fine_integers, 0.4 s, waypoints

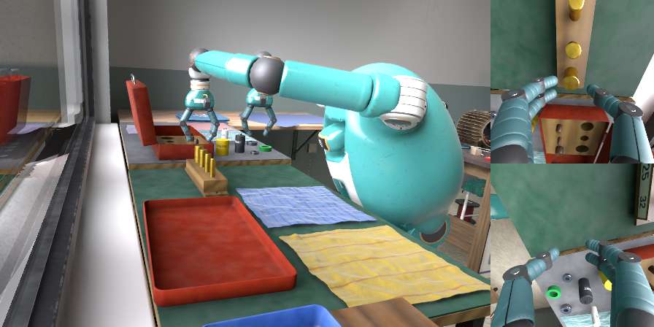R 350 -180 136, 0 0 -100, 100 0 0, 40, tips 0 -29 145, 12 28 147, -12 28 147. L 553 -103 128, 0 -4 -100, 98 20 -1, 45, tips 0 31 146, 12 -30 147, -12 -32 147. Base. Camera 598 1072 349, -16 -95 -25, -99 15 6
34962,-18005,13569,-22237,-22184,-67,3969,0,-2883,14541,1151,2797,14670,-1152,2796,14663,55257,-10329,12811,19703,24198,-483,4483,0,3099,14555,1152,-2981,14655,-1151,-3207,14709,0,0,0

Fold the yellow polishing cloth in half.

34963,-18005,13575,-22238,-22185,-69,3984,0,-2891,14538,1152,2794,14696,-1151,2844,14640,54413,-8431,14435,21536,22532,-415,4650,0,3182,14551,1152,-3092,14649,-1152,-3163,14706,0,-2,0
